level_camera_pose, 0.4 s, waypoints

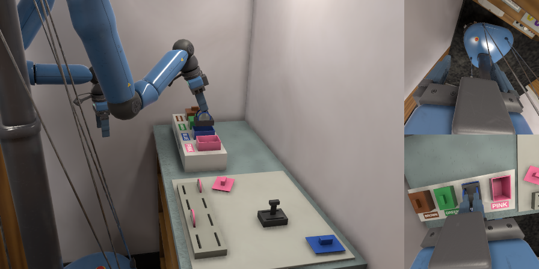R 15 426 1253, 34 94 6, 18 0 -98, 11. L -387 553 1316, 0 100 0, 44 0 -90, 94. Base. Camera 617, 1 40 92, 100 -2 0
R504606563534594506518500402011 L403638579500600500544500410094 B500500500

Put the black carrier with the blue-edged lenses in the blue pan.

R503609564534594506518500402000
